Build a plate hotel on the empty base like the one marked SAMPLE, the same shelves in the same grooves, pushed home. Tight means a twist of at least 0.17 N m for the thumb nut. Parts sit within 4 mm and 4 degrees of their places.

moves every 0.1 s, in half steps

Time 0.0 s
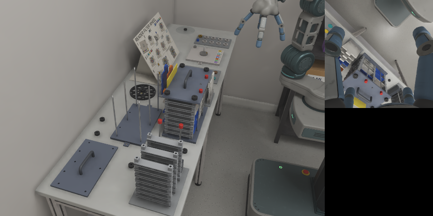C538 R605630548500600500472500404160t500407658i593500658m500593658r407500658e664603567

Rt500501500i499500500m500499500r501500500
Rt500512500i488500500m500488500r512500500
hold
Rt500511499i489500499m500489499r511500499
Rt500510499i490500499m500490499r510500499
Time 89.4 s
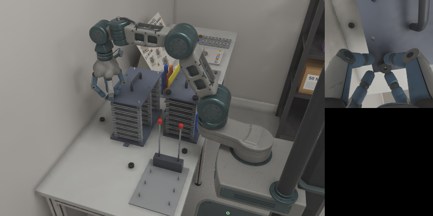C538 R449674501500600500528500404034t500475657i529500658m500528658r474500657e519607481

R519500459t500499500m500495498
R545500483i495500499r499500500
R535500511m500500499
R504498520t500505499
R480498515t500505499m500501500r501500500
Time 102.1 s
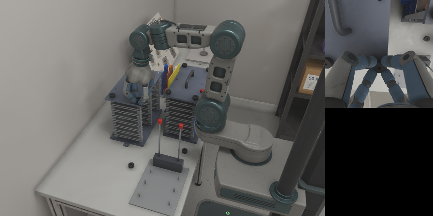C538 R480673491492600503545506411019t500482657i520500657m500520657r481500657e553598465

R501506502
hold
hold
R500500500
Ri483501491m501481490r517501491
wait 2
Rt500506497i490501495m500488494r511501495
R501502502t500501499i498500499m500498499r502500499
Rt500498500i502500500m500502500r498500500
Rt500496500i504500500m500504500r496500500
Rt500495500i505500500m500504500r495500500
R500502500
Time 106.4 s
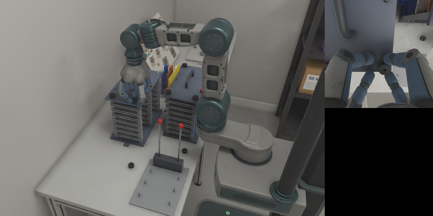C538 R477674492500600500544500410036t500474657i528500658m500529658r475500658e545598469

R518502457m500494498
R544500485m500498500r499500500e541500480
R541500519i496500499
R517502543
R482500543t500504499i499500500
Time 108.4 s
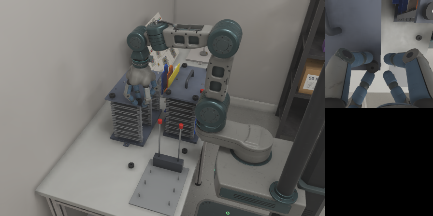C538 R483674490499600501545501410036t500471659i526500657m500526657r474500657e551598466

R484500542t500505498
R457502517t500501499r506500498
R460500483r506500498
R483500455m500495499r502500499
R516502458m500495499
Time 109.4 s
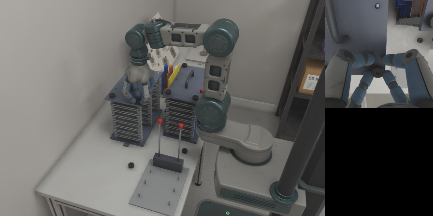C538 R481674494500600500545500411032t500475657i524500657m500527657r473500658e548598468

R456500493r504500499
R467500488
Rm500494499r500500499
Rm500494499r499500500
Ri498500499m500494499r499500500
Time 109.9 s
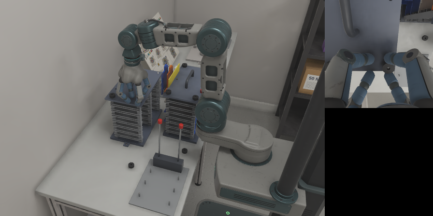C538 R476674493500600500544500410035t500474658i527500658m500529658r474500657e543598469

R505500491m500494498
R516500471m500494498
R531500462i497500499
R547500482i495500498m500498499
R540500517i495500498m500502500
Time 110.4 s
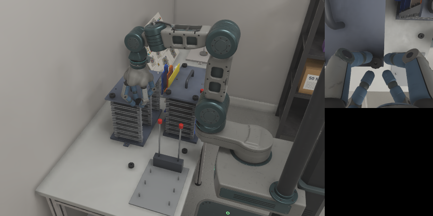C538 R481674488498600501544502410034t500470659i526500657m500523657r474500657e550598466

R517502545i499500500m500503501
R483500540t500504498
R456502515t500501500i501500501r506500499
R460500483r506500498
R483500455r502500499
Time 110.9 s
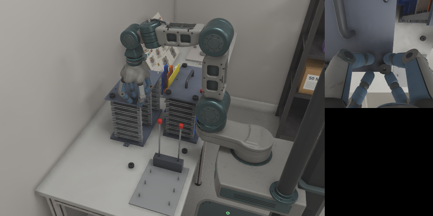C538 R477674492500600500544500410035t500474658i528500658m500529658r474500657e545598469

R516502458m500494498
R544500485m500498499
R541500519i496500499
R519502544t500504498r500500501
R483500540t500504498
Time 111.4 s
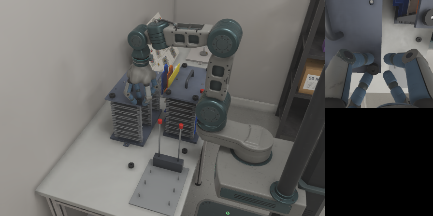C538 R483674493499600500545501411033t500474658i526500658m500526657r468500659e551598467

R457502517t500501499
R458502484r506500498
R483500455r502500499
R518500457m500494499
R546500484m500498499
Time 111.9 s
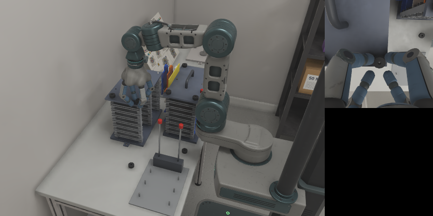C538 R480674488499600501544501410035t500472658i528500658m500526657r475500657e547598467

R541500519i496500498
R517502545i499500499m500501500r499500500
R483500540t500504499
R455502517t500501500r506500498
R458502484
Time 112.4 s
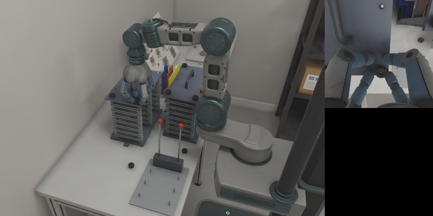C538 R479674494500600500544500410039t500475657i526500657m500532659r473500658e546598470

R483498455m500495499e494498476
R518500457
R547500484
R540500511i496500499
R510500522
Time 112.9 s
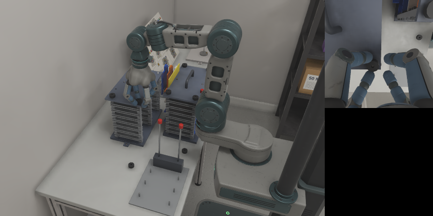C538 R483674490499600500545501410035t500472658i526500657m500526658r474500657e551598466

R482498514t500506498
R481500506t500502499r501500500
Rt500499500
Rt500499500
hold
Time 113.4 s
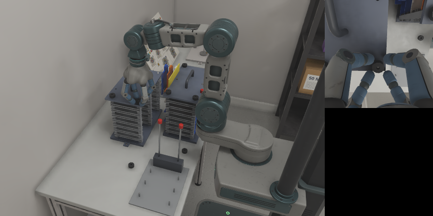C538 R480674491500600500544500410033t500474657i526500657m500526657r474500657e548598467

R498500501t500504500i495500500m500495500r505500500
hold
Rt500504500m500495500r505500500
Rt500504500i495500500m500495500r505500500
Rt500504500i495500500m500495500r500500499
Rt500502500i498500500m500500499r500500499
Rt500503498i494500497m500493496r508500496
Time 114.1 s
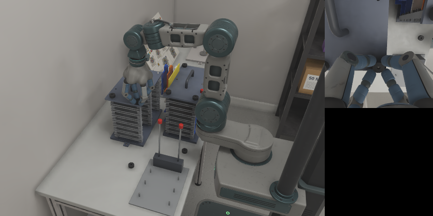C538 R480674491499600500544500410022t500479658i520500658m500520658r478500658e548598467

Rt500507496i489500494m500487493r515500494
R500500500500512500500t500507496i488500493m500486493r515500494
R500498500500544500500
R500498500500574500500m500487494r513500494
R500498500500584500500
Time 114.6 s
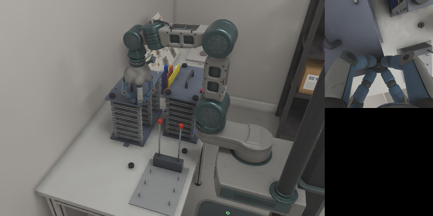C538 R480674491500600500509500400020t500480656i519500657m500519657r480500657e547598466

R501498502500586500500
R501500502500586500500i489500495
R501500502500586500500t500506497i489500495m500487494r513500494
R501500502500586500500t500507497i487500494m500485493r515500493
R501500502500586500500t500508497i486500493m500483492r517500492
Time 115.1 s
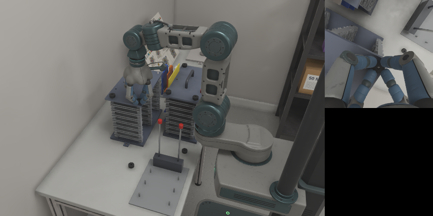C538 R480674491500600500442500418018t500481656i518500656m500519657r481500657e546598462

R501500502500586500500t500509496i485500492m499483491r518500491
R501500502500578500500
R501500502500556500500m499483491
R501500502500538500500
R500500500500486500500
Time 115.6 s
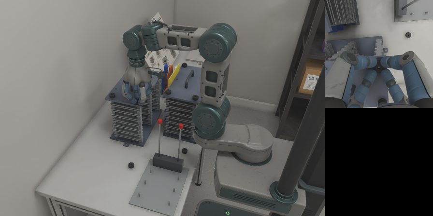C538 R480674491500600501407500464018t500482656i518500656m500519657r481500657e544598459

hold
hold
hold
hold
R501500502500506500500
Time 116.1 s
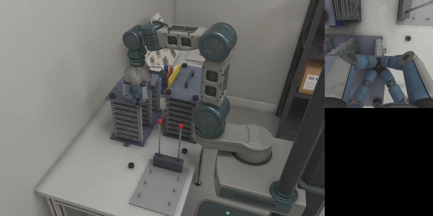C538 R480674491500600501412500453018t500482656i518500656m500518657r481500657e545598459

R501500502500510500500
R501500502500512500500
R501500502500512500500
hold
hold
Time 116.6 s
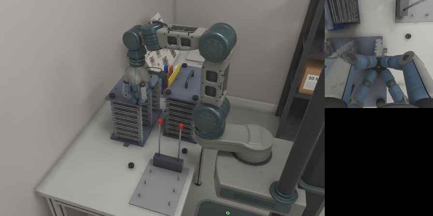C538 R480674491500600501409500459019t500481656i518500656m500519657r481500657e544598459

Rt500506497i488500494m499487493r513500493
Rt500502499i496500498m500495498r505500498
Rt500499500i501500500m500501500r499500500
Rt500497500i503500500m500503500r497500500
R500500500t500495500i505500500m500505500r495500500
Rt500491501i508500501m500508500r491500500
Rt500494501m500508500r493500500
Rt500496501m500505500
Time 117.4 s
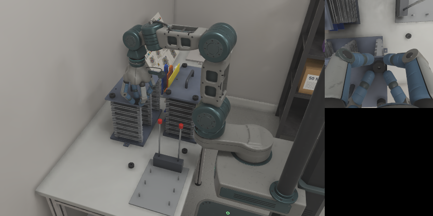C538 R480674491500600501408500460033t500474657i525500657m500526657r474500657e544598459

R500496500m500501500
R500472496500496500500
R497452484501492502500
R489464450502484505500
R477494414503474507500
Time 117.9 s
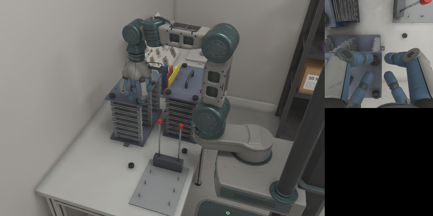C538 R480667489498600501410499457037t500472657i528500658m500528657r471500657e547597457

R470520391505468507500
R468536383506466504500
R469552385504464498500
R469564389499462494500
R467572394498462490500
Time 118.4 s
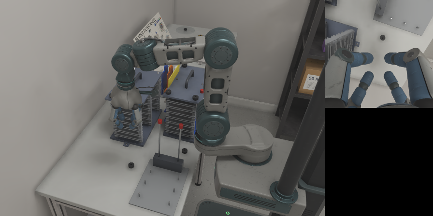C538 R470678457496600504430500429037t500472657i528500658m500528657r471500657e543598449

R467574394498462490500
R469574394496460495500
R470572393496460500500
R470566393496466502500
R470562393496472502500
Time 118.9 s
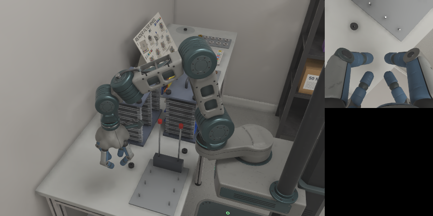C538 R462697429501600502458502409037t500472657i528500658m500528657r471500657e525601440

R472552407496480502500
R478536431496488502500
R488518464
hold
hold
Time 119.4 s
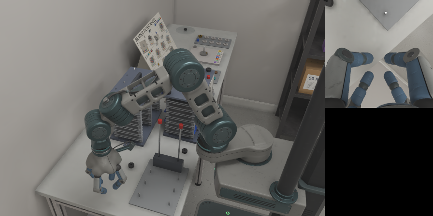C538 R457705413500600500468500405037t500472657i528500658m500528657r471500657e517605432

hold
R500500500
hold
B498500503
B492500513
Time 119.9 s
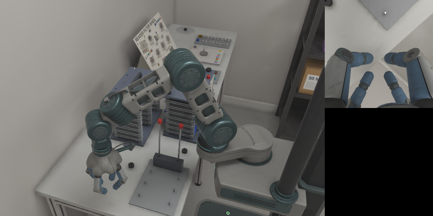C538 R458705412500600500468500405037t500472657i528500658m500528657r471500657e518605432

B484500527
R503498497 B476499540
R503498497 B469499551
B464498560
R502498499 B460497567
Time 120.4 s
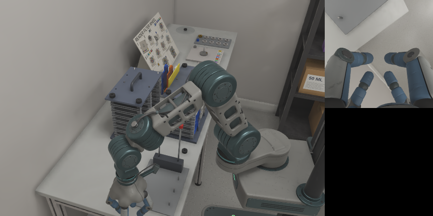C538 R483705382500600500487500401037t500472657i528500658m500528657r471500657e535605415

B456497571
R502500499 B455497570
B456497570
B458497568
B461498562
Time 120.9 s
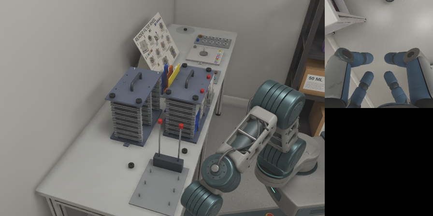C538 R529705347500600500514500401037t500472657i528500658m500528657r471500657e571605393

B466498553
B473499543
R496500502 B480499531
B488499518
B495499504
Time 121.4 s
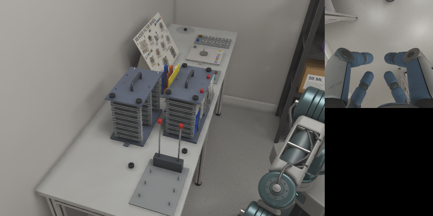C538 R553705336500600500527500404037t500472657i528500658m500528657r471500657e592605386

R495502502 B494500489
B487500475
B480500461
B473501448
R499500503 B468502437
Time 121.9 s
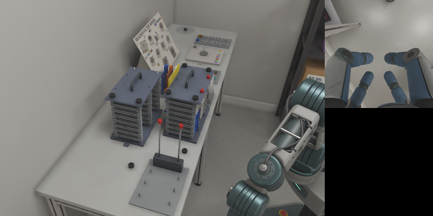C538 R549705353500600500513500401037t500472657i528500658m500528657r471500657e595605395

B464502431
R499498503 B462502429
B463502429
B465502433
B469502441
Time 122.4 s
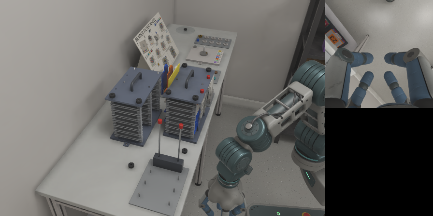C538 R549705387500600500487500401037t500472657i528500658m500528657r471500657e604605416

R501500497 B474502451
B481501465
B489501481
R501500497 B498500495
R500500496 B509500499
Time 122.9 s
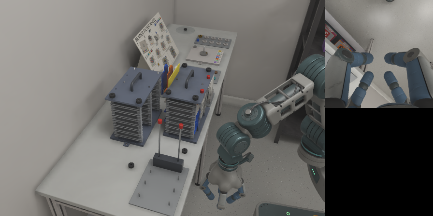C538 R550705399500600500478499402037t500472657i528500658m500528657r471500657e609605424

B520500498
R496502502 B531500494
B542500491
B550500489
B556500487
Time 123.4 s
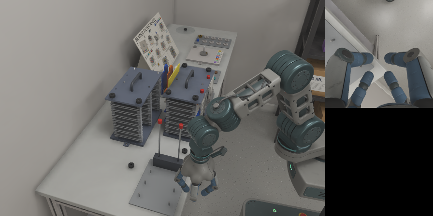C538 R527705408500600500475500403037t500472657i528500658m500528657r471500657e590605430

B560500485
B563499484
B563499484
B561499487
B557500489
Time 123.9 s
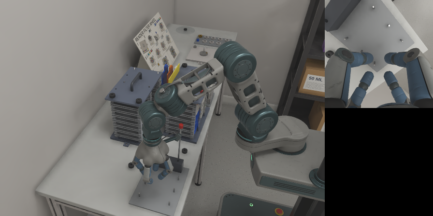C538 R495705424500600500470500405037t500472657i528500658m500528657r471500657e555605444

B550500489
B542500489
B532500491
B521500495
B509500498
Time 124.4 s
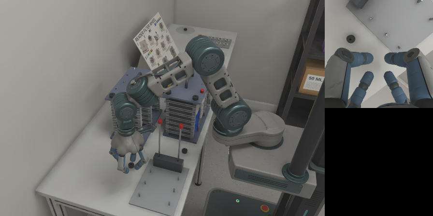C538 R473705435500600500467500406037t500472657i528500658m500528657r471500657e535605453

hold
hold
hold
hold
hold
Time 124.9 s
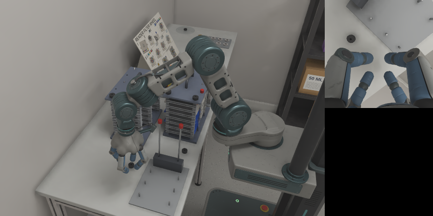C538 R474705435500600500467500406037t500472657i528500658m500528657r471500657e534605453

R494510522500498500500
R485524546502496499500
R477534571498496496500
R475540583497498497500
R494554581
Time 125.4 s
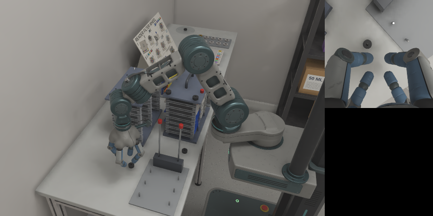C538 R470713450502600499469499405037t500472657i528500658m500528657r471500657e529608460

R515566568502502504500
R516562541
R509550516
R502528504
hold
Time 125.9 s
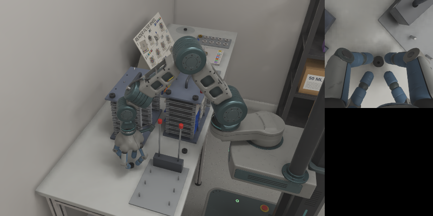C538 R472726458500600500469500405037t500472657i528500658m500528657r471500657e524611464

hold
hold
hold
R500512500
R498522501
R498528501
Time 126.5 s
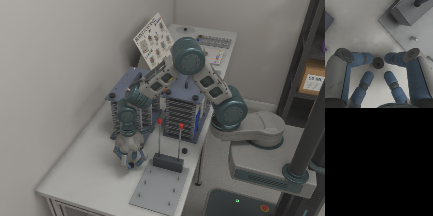C538 R472727458500600500469500405037t500472657i528500658m500528657r471500657e523612464

R498524501
R500514500
R500504500501500502500
hold
hold
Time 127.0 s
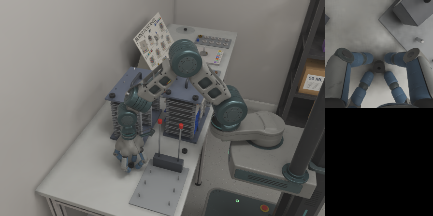C538 R472731458500600500468500405037t500472657i528500658m500528657r471500657e521613463

Rt500504500i495500500m500495500r504500500
hold
Rt500505500i495500500m500495500r504500500
Rt500505500i495500500m500495500r504500500
Rt500505500i495500500m500495500r504500500
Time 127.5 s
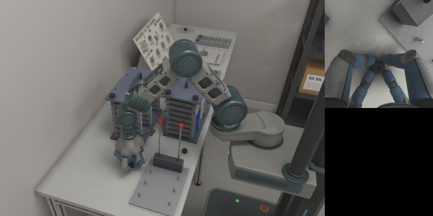C538 R472731458500600500468500405026t500477657i523500658m500523657r476500657e521613463

Rt500505500i495500500m500495500r504500500
Rt500505500i495500500m500495500r504500500
Rt500499500i499500500m500500499r504500500
Rm500500499r505500500
Rt500505498i493500497m500493497r504500498
R500500500t500510496i487500493m500486494r510500494
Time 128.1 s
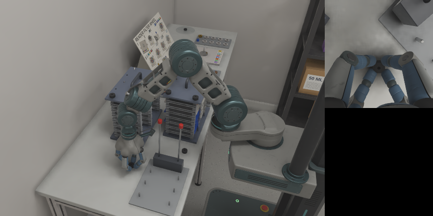C538 R472731458500600500468500405021t500480658i520500658m500520657r480500658e521613463

Rt500511495i484500492m500484493r512500493
R500494500t500509496
R500468500i486500493
R499438503
R495410509501498502500
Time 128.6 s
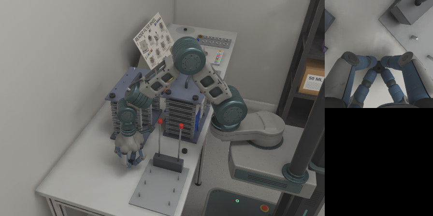C538 R472725458499600500468500405018t500482657i518500657m500519657r481500657e525610464

R490390517502498505500t500510495i484500492m500484492r513500493
R487382525503498507500t500511494i483500491m500482491r515500492
R487382530504498509500t500512494i481500490m500480490r517500492
R485384535506498508500r516500492
R482386539506498508500
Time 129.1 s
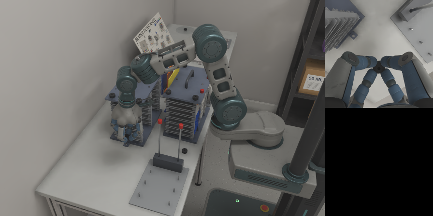C538 R469694465492600503470501405017t500482657i518500657m500518657r481500657e540602468

R483390547506496508500
R484394557505492511500
R486402572507486510500
R489414584508484508500
R491432598507480506500
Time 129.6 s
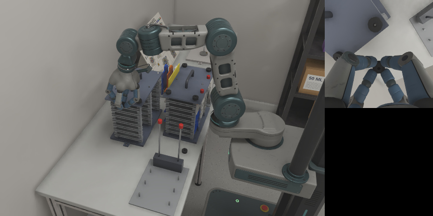C538 R465667481483598507479503402017t500482657i518500657m500518657r481500657e548599474

R494448610506476504500
R498460619505476502500
R502470619504482500500
R505478620500488496500
R507482621499494492500
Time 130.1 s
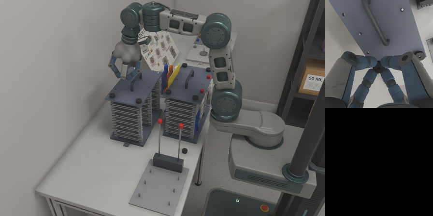C538 R465657512481598507497507400017t500482657i518500657m500518657r481500657e547600487

R508488623498502490500m499480489
R509494620494508487500
R511502620494512485500e461542611
R514512616494514485500e459550605
R515534603494514485500
